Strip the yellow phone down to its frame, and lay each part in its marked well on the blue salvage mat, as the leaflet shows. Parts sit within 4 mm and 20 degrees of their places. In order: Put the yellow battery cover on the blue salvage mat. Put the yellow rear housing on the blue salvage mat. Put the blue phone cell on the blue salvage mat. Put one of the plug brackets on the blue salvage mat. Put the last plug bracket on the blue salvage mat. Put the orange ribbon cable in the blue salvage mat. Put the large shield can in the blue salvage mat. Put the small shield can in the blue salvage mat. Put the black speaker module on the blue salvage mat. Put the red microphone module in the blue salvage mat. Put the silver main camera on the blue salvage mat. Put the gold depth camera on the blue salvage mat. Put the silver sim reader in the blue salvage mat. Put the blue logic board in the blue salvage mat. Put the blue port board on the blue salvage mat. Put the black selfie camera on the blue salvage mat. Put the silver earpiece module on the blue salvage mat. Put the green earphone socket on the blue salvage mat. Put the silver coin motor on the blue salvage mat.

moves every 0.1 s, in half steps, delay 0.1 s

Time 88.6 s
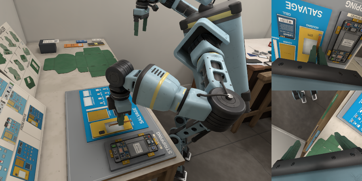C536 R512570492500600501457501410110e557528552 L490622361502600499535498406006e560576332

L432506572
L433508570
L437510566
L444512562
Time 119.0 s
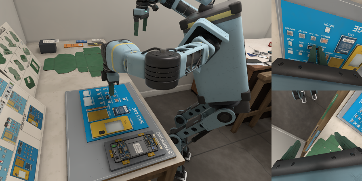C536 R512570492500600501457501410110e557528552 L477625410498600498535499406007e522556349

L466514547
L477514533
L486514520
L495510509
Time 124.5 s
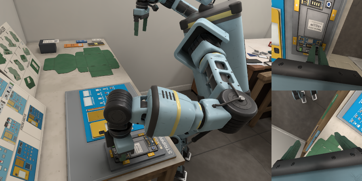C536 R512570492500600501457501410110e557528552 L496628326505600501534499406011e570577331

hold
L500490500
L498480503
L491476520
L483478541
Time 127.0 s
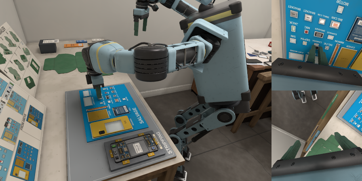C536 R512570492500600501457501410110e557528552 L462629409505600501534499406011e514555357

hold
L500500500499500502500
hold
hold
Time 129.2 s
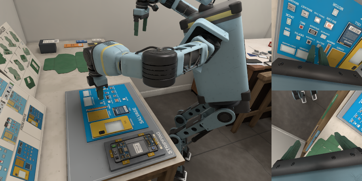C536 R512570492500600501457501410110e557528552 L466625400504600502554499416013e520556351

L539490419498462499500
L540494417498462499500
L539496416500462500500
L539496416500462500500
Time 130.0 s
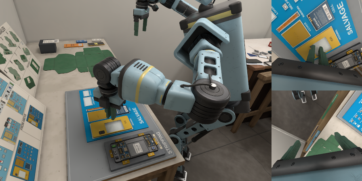C536 R512570492500600501457501410110e557528552 L484622364502600504592500460013e552571334

L539500416500460500500
L539502416500462500500
L538504418500462500500
L536506421498462499500
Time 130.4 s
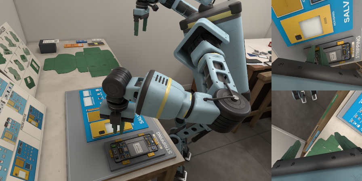C536 R512570492500600501457501410110e557528552 L491622348501600504599500485013e566577332

L533506429498464499500
L527508440500464500500
L522510453500464500500
L514512467500466500500
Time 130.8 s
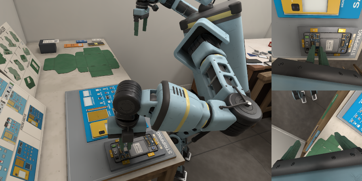C536 R512570492500600501457501410110e557528552 L499624331500600504598499517013e575581332

L507512479500470500500
L505508491500482500500
hold
hold
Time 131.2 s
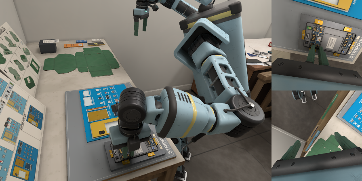C536 R512570492500600501457501410110e557528552 L501626327499600504594500535013e577582332

L499500502498500499500
hold
hold
L500512500
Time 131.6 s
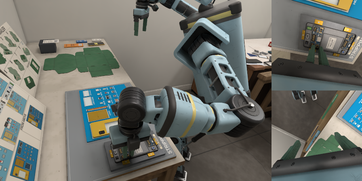C536 R512570492500600501457501410110e557528552 L501626327499600503594500535013e577582332

L500520500503500499500
L501514498
L500504500500500500500
hold
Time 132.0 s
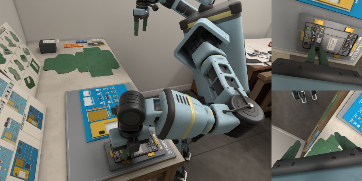C536 R512570492500600501457501410110e557528552 L501628327500600505594499535012e577582332

hold
L500504500500500500495
hold
hold
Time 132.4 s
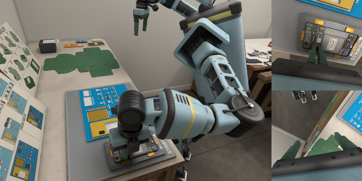C536 R512570492500600501457501410110e557528552 L501628327499600504594499535008e577582332

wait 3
L501492498
L499480502
L491476520
L483478541
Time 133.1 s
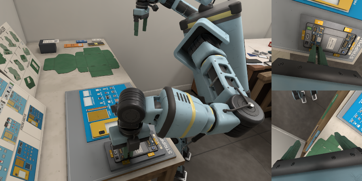C536 R512570492500600501457501410110e557528552 L501626328499600504594499535008e577582332

L474484559
L466490572
L462494582e457482499
L460496590
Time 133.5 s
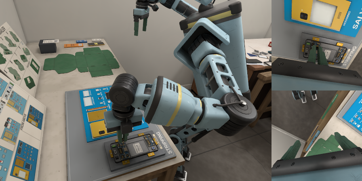C536 R512570492500600501457501410110e557528552 L494623341499600504594499535008e571581332

L459498592
L456498593
L457500591
L459502592
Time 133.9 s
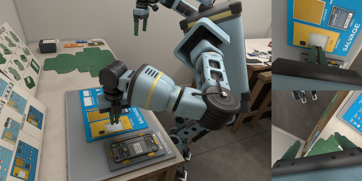C536 R512570492500600501457501410110e557528552 L485622362499600504594499535008e559576332

L459502592
L459502592
L459504592
L457506591
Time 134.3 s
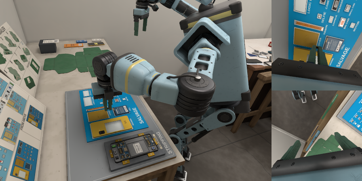C536 R512570492500600501457501410110e557528552 L476623382499600504594500535008e543568336

L457506591
L457508591
L460510586e426466557
L464512579e436476556
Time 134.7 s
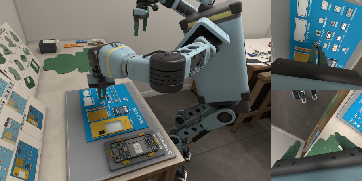C536 R512570492500600501457501410110e557528552 L467625402499600504594500535008e525557347

L471512567e449484549
L477512552e460488542
L485514535e472494530
L490512522e485498519
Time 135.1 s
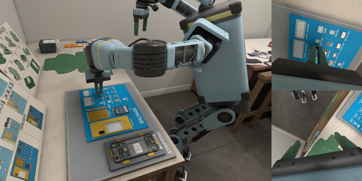C536 R512570492500600501457501410110e557528552 L461628415499600504594500535008e513553358

L495508509e492502509
hold
hold
hold
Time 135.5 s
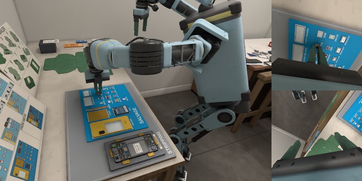C536 R512570492500600501457501410110e557528552 L460629417499600504594500535008e511553361

L500508500
L500516500
L500512500
L500504500
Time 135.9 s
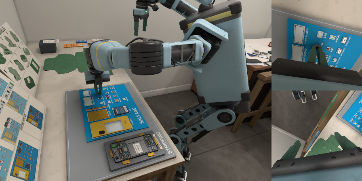C536 R512570492500600501457501410110e557528552 L460631417498600504594500534008e511553361

hold
hold
L500500500500500500505
hold
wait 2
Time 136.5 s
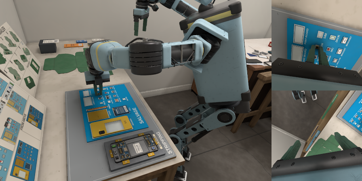C536 R512570492500600501457501410110e557528552 L460631417498600504594500534013e511553361

L500494500
L500484500
L504476489
L514474471
L525478448500500500504
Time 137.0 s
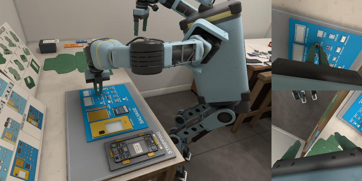C536 R512570492500600501457501410110e557528552 L460629417498600504594500534013e512553360

L532484428
L538488418
L543490409
L546492404499500497500
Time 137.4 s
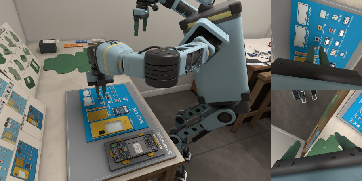C536 R512570492500600501457501410110e557528552 L467624402498600504594500535017e523556348

L546494404
L544496403e580546460
L544498403498500499500e581540468
L544498403
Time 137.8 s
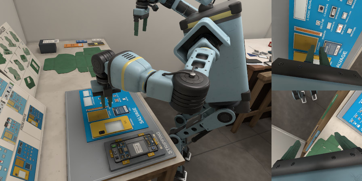C536 R512570492500600501457501410110e557528552 L475623384499600505594499535017e542568337

L544500403497500498500
L544500403
L544504403
L542504406499500497500
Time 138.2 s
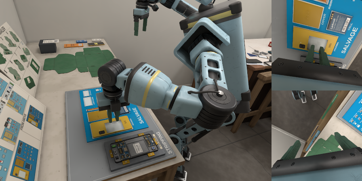C536 R512570492500600501457501410110e557528552 L487622360500600503594499535017e559576333

L539506412
L535508423
L528510438
L521512455
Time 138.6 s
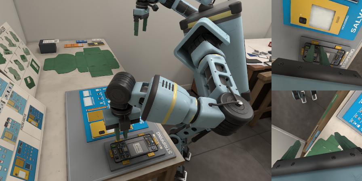C536 R512570492500600501457501410110e557528552 L495623342501600504594498535017e570581332

L513514468
L507510483
L502506492
hold
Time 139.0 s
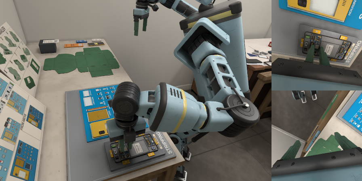C536 R512570492500600501457501410110e557528552 L499626333502600503594497535017e574582332

L499500502
hold
L499504502
L499514502
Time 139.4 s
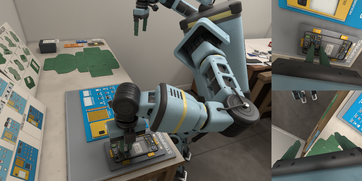C536 R512570492500600501457501410110e557528552 L499626333502600503594497535017e574582332

L499514502497500501500
L500508500
L500502500500500500500
hold
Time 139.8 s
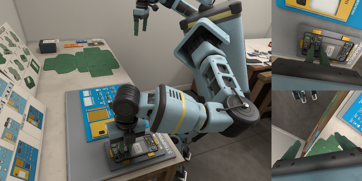C536 R512570492500600501457501410110e557528552 L499628333501600502594498535017e574582332

hold
L500502500500500500497
hold
L502502501500500500497
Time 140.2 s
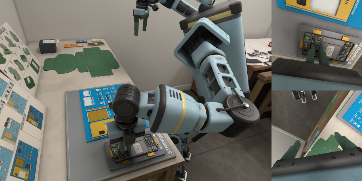C536 R512570492500600501457501410110e557528552 L499628333501600502594498535014e574582332

hold
L500502500501500498497
hold
L501502498500500500500
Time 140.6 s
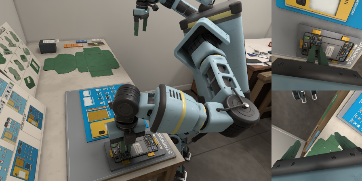C536 R512570492500600501457501410110e557528552 L499628333501600502594498535011e574582332

hold
hold
L500502500
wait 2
L500492500
L498480503
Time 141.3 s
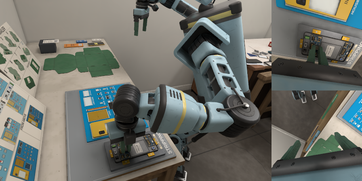C536 R512570492500600501457501410110e557528552 L499628333501600502594498535010e575583332

L491476520
L482478540
L473484560
L465490577
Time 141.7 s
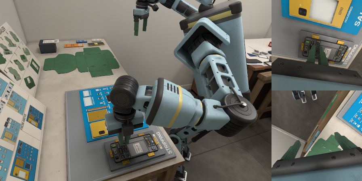C536 R512570492500600501457501410110e557528552 L496624339501600502594498535010e572581332

L462494587
L458494594e441472503
L457496595e434466506
L457500595e430464511
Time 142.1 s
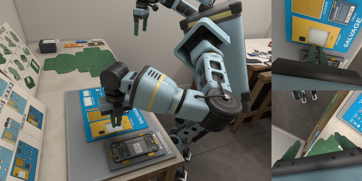C536 R512570492500600501457501410110e557528552 L487622359501600502594499535010e561577332

L457502595502500501500
L457502595
L457500595
L457502595
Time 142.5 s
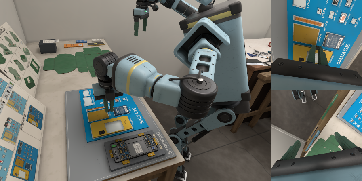C536 R512570492500600501457501410110e557528552 L478623380501600502594499535010e544569336

L457504595
L457506595
L457508595501500503500
L455508594
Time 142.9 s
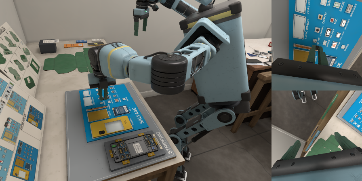C536 R512570492500600501457501410110e557528552 L469624398501600502594499535010e526558346

L459510587e434474568
L463510580e443486564
L469512567
L476512555
